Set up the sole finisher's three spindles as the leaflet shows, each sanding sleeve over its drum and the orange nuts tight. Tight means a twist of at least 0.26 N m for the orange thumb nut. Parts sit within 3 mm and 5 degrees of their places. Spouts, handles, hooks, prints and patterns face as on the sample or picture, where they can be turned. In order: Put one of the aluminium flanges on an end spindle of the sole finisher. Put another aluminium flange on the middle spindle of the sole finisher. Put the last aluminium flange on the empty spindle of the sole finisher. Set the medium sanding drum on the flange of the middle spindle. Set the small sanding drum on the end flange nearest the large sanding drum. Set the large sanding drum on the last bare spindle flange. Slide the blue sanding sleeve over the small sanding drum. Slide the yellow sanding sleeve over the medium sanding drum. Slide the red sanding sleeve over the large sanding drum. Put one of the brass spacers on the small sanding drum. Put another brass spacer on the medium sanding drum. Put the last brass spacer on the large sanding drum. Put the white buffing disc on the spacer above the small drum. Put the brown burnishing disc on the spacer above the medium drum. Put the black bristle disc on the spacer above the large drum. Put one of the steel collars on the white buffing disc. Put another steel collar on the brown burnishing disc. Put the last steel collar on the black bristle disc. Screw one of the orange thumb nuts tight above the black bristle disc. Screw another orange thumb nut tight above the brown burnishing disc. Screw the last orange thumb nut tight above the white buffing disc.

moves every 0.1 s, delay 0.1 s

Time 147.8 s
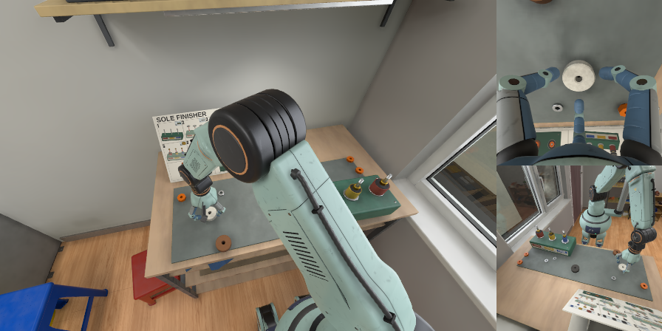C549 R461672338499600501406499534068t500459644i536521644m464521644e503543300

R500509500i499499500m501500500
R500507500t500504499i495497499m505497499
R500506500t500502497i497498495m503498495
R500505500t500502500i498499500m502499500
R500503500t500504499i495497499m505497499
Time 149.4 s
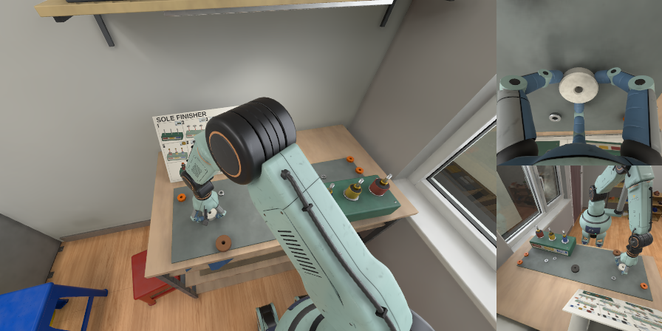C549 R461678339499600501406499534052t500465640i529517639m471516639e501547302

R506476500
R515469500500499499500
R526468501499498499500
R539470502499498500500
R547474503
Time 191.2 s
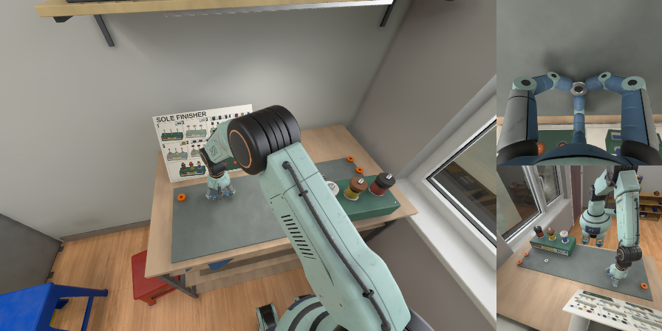C549 R470681363500600500405500532022t500481632i516509632m484509632e506557314

R502482500
R509471499
R518467497
R530467496
R541471495
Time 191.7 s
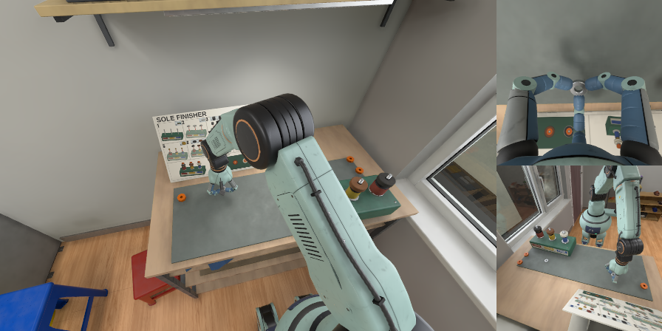C549 R474670363500600500405500532021t500481632i516509632m484509632e511549310

R547473495500499500500
R548476495
R549476494
R549477494
R549476495499499499500
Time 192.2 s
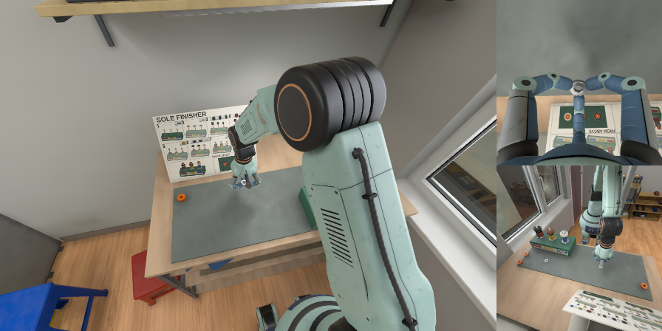C549 R498656360499600501405499531021t500481632i516509632m484509632e526533303

R549477495
R548477494
R548477495
R548476495
R549476494500499500500
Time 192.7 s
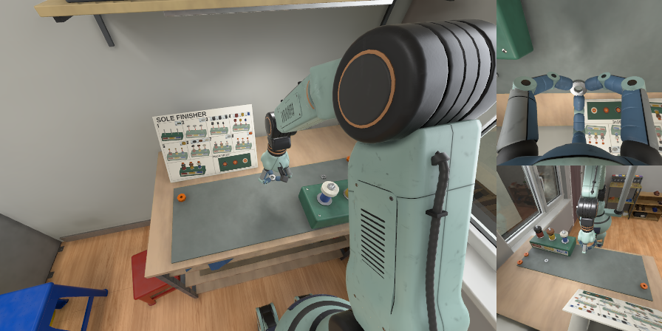C549 R525643357500600500405500530021t500481632i516509632m484509632e540522294

R548477495
R548477495
R548477495500499499500
R549478495t500504498i496497498m503497498
R550481494
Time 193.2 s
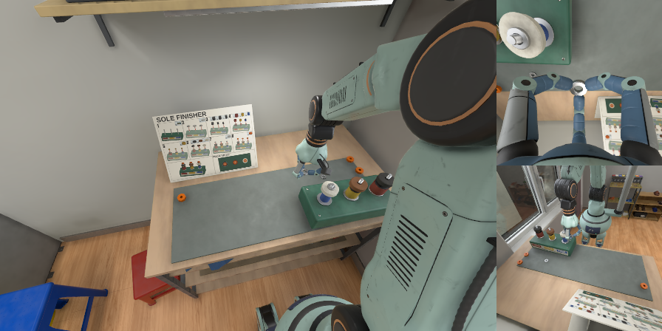C549 R551630354499600501404499529021t500481632i516509632m484509632e550516284

R550485495
R553490495499499499500
R554495494
R554499494
R551502495
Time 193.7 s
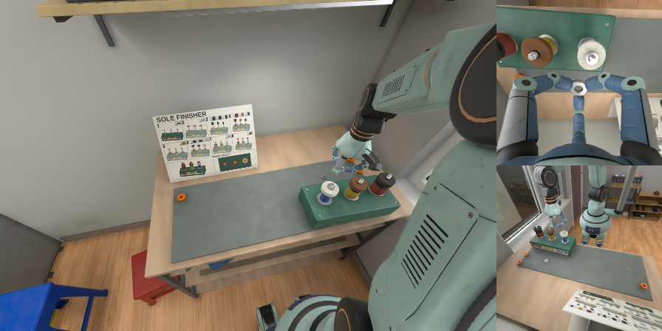C549 R580623351499600500404499527021t500481632i516509632m484508632e557514281

R540509496500499499500
R529516497
R514517499
R504514500
R499510500
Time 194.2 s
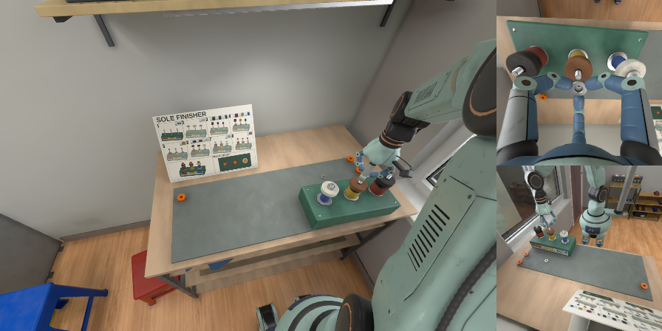C549 R599628349500600500404500526021t500481632i516509632m484508632e565517286

R499506500
R500502500
hold
hold
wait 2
R500503499499500499500
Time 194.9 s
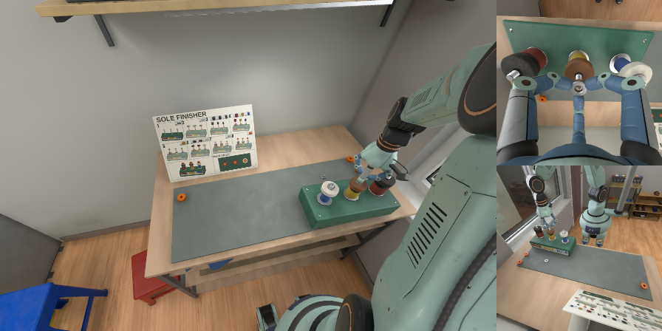C549 R599631349500600500404500526021t500481632i516509632m484508632e565518287

R500506499498500498500
R500508499
R500509500499500499500
R500511500
R500512500
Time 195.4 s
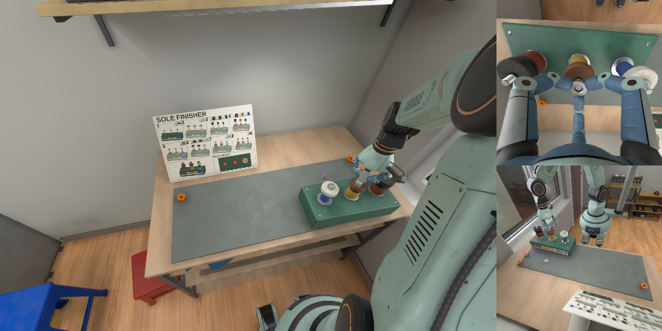C549 R599635349503600497404503526021t500481632i516509632m484508632e566519289

R500510500
R500507500t500503498i497497498m503499499
Rt500501500i499499500m501500500
Rt500499500i501501500m499500500
Rt500497500i503502500m497501500
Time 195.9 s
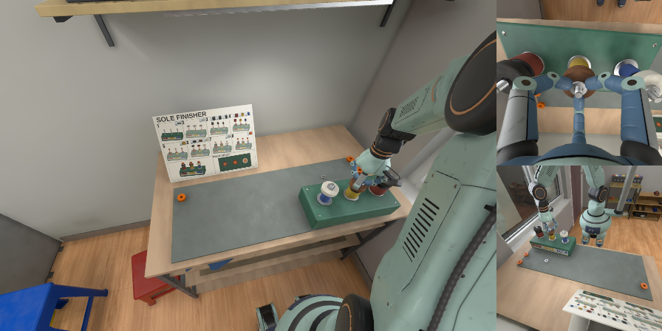C549 R599639349503600497404503526022t500480633i517509633m484509632e566521291

Rt500495500i504503500m495502500
Rt500493500i506503500m494504500
Rt500496500i504503500
hold
Ri501501500
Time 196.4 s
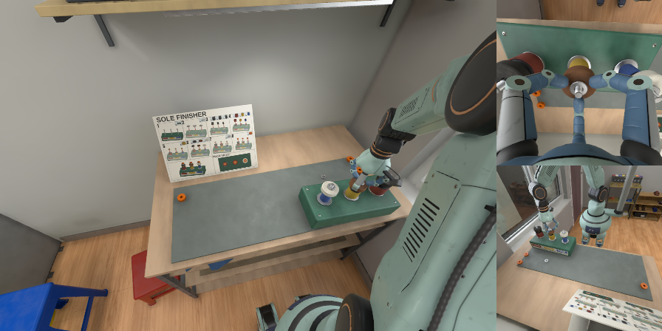C549 R599639349503600497404503526035t500474633i522513632m478512632e566521291

Rm499501501
hold
hold
Rm500501501
hold
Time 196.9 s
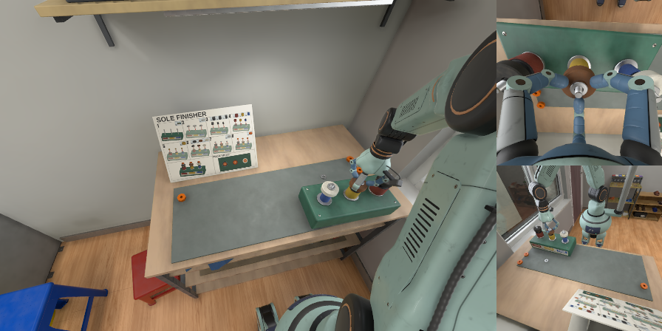C549 R599639349502600497404503526037t500474633i522513632m477513632e566521291

hold
R499496503
R498490507
R495489518500495500500
R492492531500487500500
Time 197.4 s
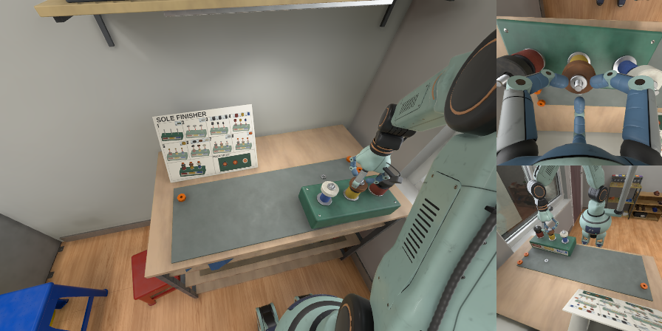C549 R598636351503600498403503526037t500474633i523513632m477514633e566520291

R490499540501483501500m500499500
R488505546502482503500
R488516545502482503500
R490527540502482501500
R492537532501483500500
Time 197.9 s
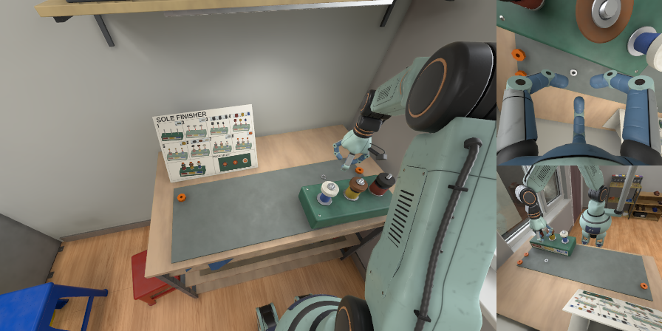C549 R592639373500600499400500494037t500474633i523513632m477513633e567529303

R493543526501483500500
R494547521501482500500
R496547517501482500500
R497544512501482500500
R498538506501483500500
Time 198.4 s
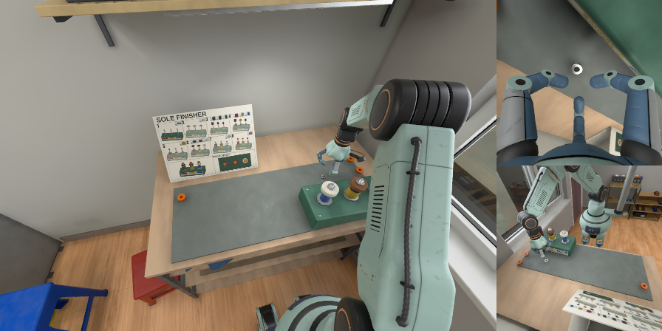C549 R589663386500600499408500462037t500474633i523513632m477513633e568546318

R500530502501488500500
R501520500
R500512499
R500504500500500500500
hold
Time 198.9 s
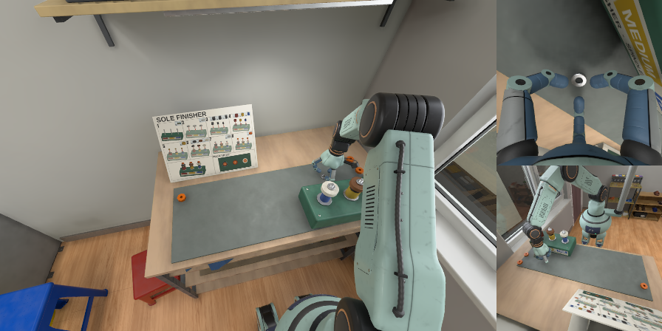C549 R588675387500600500414500449037t500474633i523513632m477513633e569555324

hold
hold
R500506500
R499513500
R499515500
R500512500501500500500
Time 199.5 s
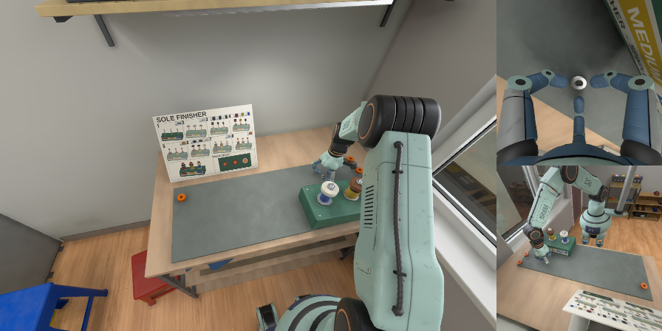C549 R588678387500600500414500449037t500474633i523513632m477513633e569557325

R500507500
hold
hold
Rt500505500i496498500m505498500
hold
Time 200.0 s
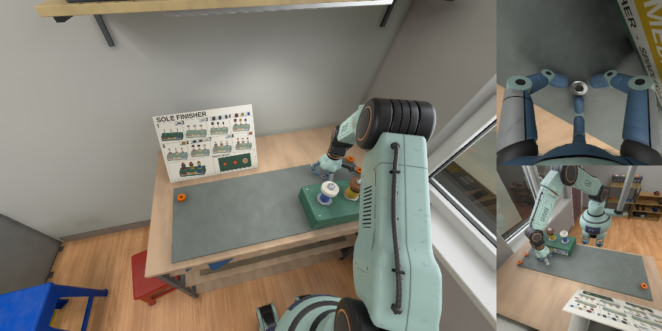C549 R588681387500600501414500449036t500474633i523513632m477513632e570559326

hold
Rt500503500i496498500m504498500
Rt500503500i496498500m504498500
Ri496498500m504497500
Rt500503500i496497500m504497500
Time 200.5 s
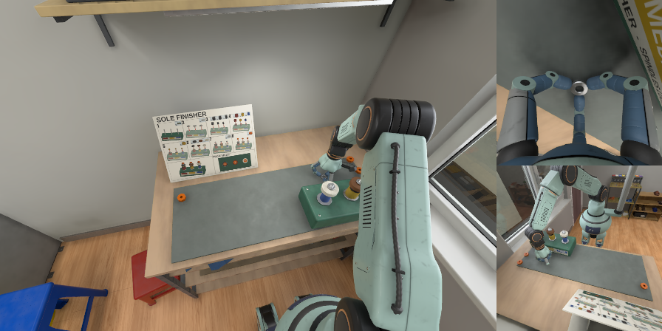C549 R588681387500600501414500449025t500479632i517510632m483510632e570559326

Rt500499500i500499500m500499500
Rt500501499i497498498m503498498
Rt500503498i495497497m505498497
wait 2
R500492500
R500483500500501500500t500503499m504498498
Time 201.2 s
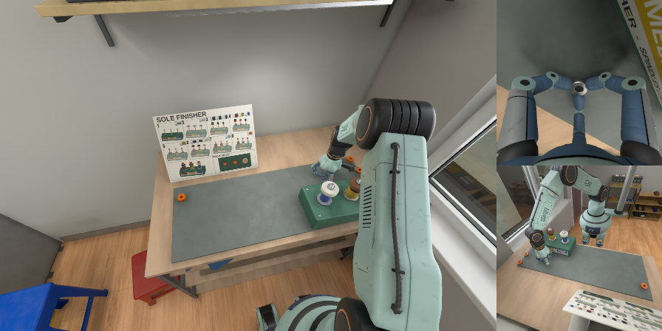C549 R588681387500600500414500449022t500480632i516509632m485509632e570559326

R500472500500506500500
R501464499499512500500
R504458497499515500500
R508455493500516500500
R514456487500516500500
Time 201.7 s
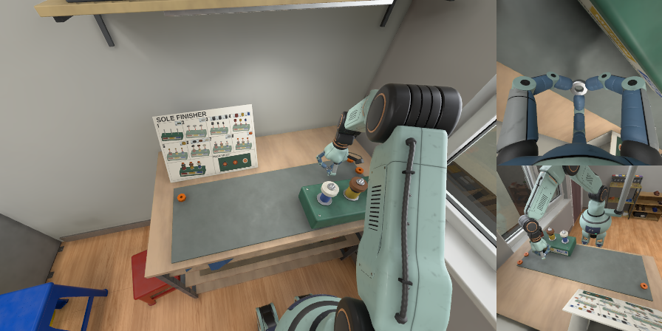C549 R590663386500600500406500465022t500480632i516509632m485509632e569549320

R521460482499516500500
R527466477499516500500
R529470475500515500500
R530472473500515500500
R531472473499516500500
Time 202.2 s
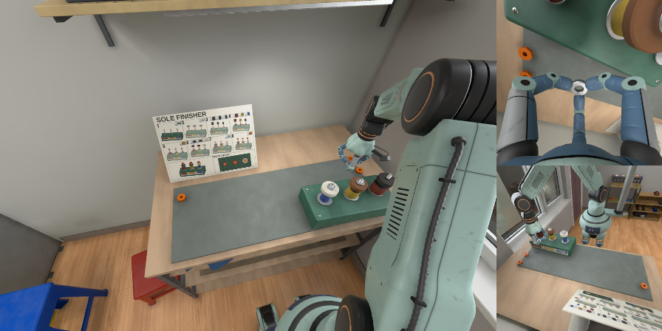C549 R602643374500600501400500494022t500480632i516509632m485509632e572535308

R530474474499515500500
R531474473499515500500
R531474473499515500500
R530476473500516500500
R524488478500516500500
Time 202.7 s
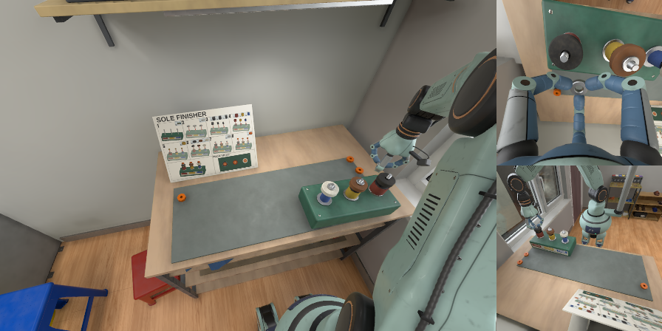C549 R619629360500600500403500524022t500480632i516509632m485509632e576527297

R518501485499514500500
R510509493499509500500
R503511498
R500509500
R499505500
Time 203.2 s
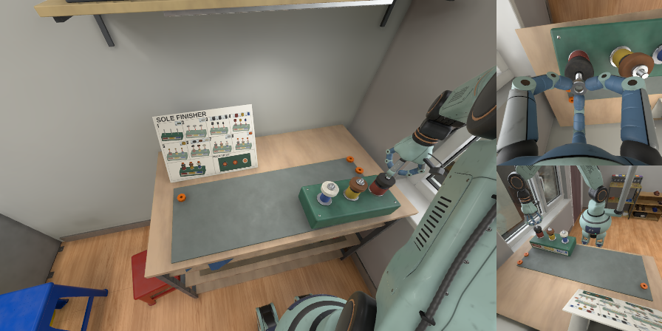C549 R626630354500600500408500540022t500480632i516509632m485509632e579526294

hold
R500501500
hold
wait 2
R500503500
R500506500
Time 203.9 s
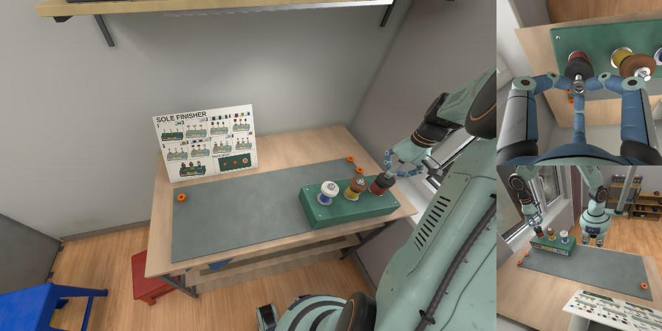C549 R626631354500600500408500540022t500480632i516509632m485509632e579526294

R500508500
R500509500
R500511500
R500511500
R500510500
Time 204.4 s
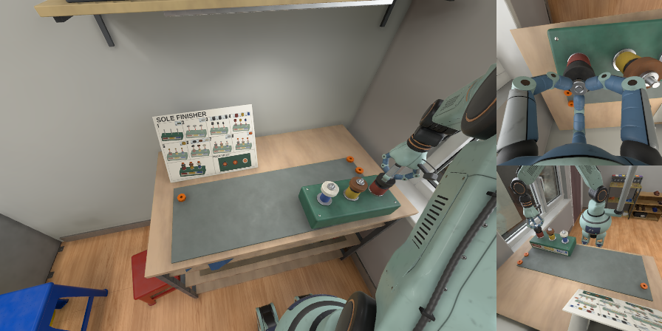C549 R626636354500600500408500540022t500480632i516509632m485509632e580528296

R500507500i497498498m503498498
Rt500501500i499499500m501499500
R500501500t500499500i501501500m499501500
Rt500497500i503502500m497502500
Rt500494500i504503500m496503500
